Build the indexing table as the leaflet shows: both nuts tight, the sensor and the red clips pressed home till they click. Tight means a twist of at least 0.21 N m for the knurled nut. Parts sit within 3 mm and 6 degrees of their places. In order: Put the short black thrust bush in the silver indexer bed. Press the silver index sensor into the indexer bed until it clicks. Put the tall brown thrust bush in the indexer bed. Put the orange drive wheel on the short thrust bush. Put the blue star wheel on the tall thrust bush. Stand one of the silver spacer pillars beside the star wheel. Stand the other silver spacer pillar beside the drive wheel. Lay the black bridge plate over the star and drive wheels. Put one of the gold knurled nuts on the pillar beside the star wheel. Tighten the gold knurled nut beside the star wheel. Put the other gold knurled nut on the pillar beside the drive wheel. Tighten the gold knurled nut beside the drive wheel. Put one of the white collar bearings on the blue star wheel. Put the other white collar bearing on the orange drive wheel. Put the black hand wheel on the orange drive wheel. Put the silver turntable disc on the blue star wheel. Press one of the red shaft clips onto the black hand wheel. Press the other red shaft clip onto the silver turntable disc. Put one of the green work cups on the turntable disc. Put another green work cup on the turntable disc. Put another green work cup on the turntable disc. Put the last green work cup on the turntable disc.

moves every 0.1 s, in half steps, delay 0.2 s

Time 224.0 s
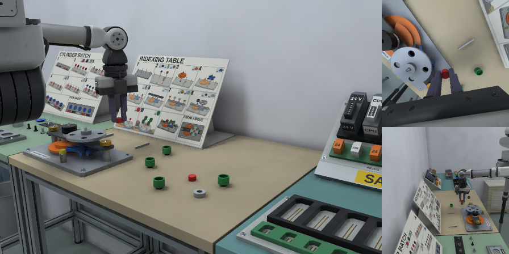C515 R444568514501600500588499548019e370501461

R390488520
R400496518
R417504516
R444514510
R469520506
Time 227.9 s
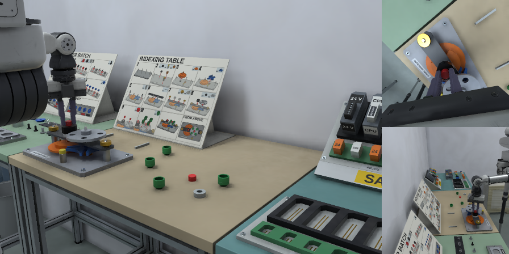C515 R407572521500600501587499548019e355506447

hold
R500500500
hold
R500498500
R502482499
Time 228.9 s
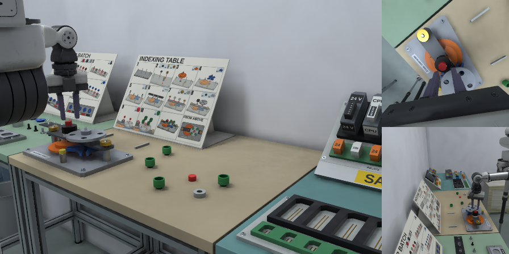C515 R411567517501600501587499548029e355503446

R583516427
R583518427
R586520428
R588520431
R590520435
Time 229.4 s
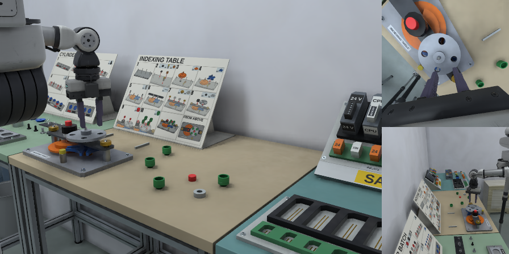C515 R432569499500600501587500549036e357500447

R593520440
R594520443
R598520446
R600518450
R601518451
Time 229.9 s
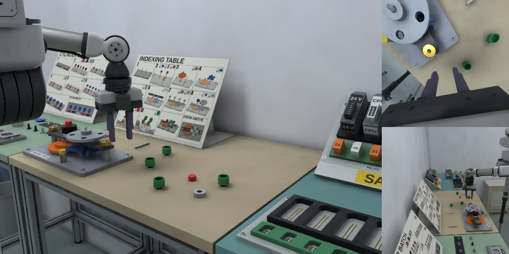C515 R455574482500600500587500549036e367499458

R601520456
R603520459501500497500
R604522461
R600526461
R585530467
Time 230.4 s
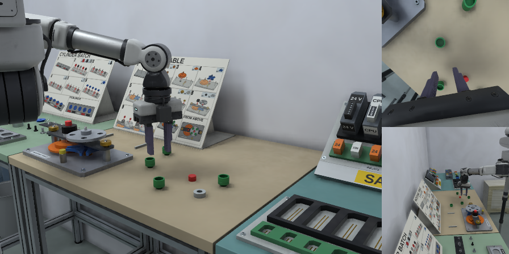C515 R481579471501600500587499549036e390500473

R566530475
R541528484
R522524490
R510514497
hold
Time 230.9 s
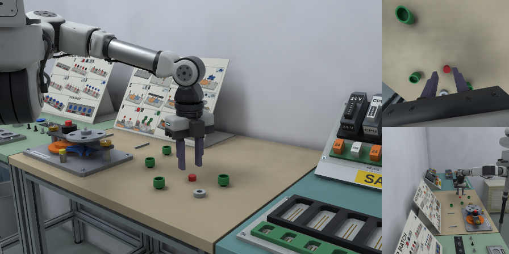C515 R498587464501600500587499549036e411504481

R500500500
hold
R500502500
R500508500
R500516500
R500522500
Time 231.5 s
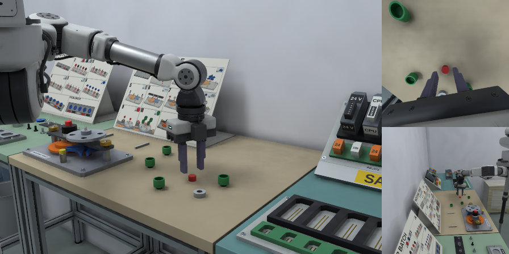C515 R499588463501600500587499549036e413505481

R500524500
R499520498
R500514500
hold
hold
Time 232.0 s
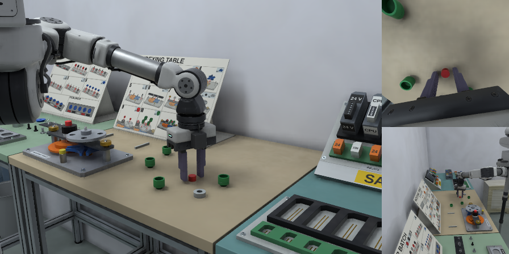C515 R499593463501600500587499549036e414508482

hold
R500500500500500500474
hold
hold
hold
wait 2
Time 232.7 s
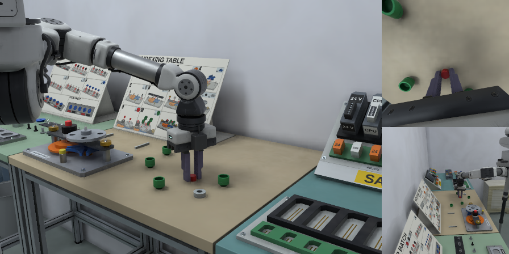C515 R499594463501600500587499549019e414508482

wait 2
R495484503
R486468508
R460454522
R435452536
R417456548
R410462552
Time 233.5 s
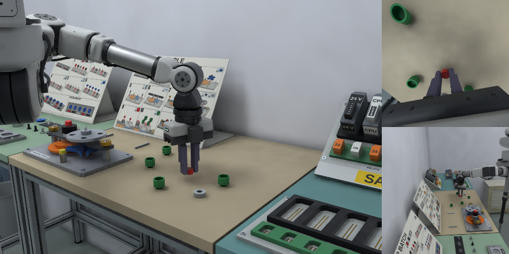C515 R495588465501600500587499548019e409505481

R405466555
R405468555
R404470553
R406470554
R405470555
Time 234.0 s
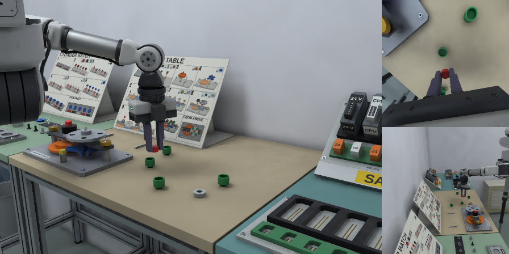C515 R473578479502600500587499548019e384500470

R405470555
R405470555
R406470554
R406472554
R408476553
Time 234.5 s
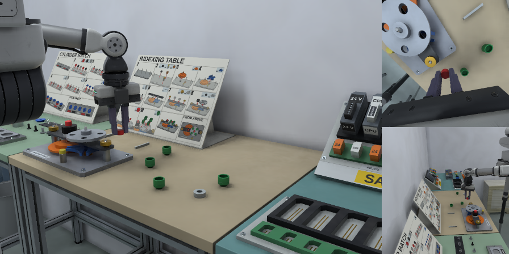C515 R449571493502600500587498548019e366498456

R419486547
R432496538
R454508525
R474516514
hold
